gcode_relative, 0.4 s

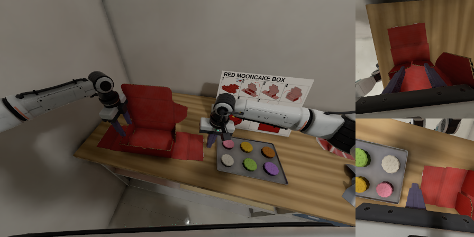R 439 -167 836, 0 0 -100, 17 99 0, 0. L 521 247 881, 1 0 -100, 98 -17 1, 65. Base. Head -2 48. Camera 147 -4 1357, 67 -2 -74, -3 -100 0

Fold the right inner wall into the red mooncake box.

T1 G91 G1 X1.1 Y1.3 Z-20.3 A-0.1 B0.0 C0.3 S0.0
T2 G91 G1 X0.0 Y0.0 Z0.0 A0.0 B0.0 C0.0 S65.7
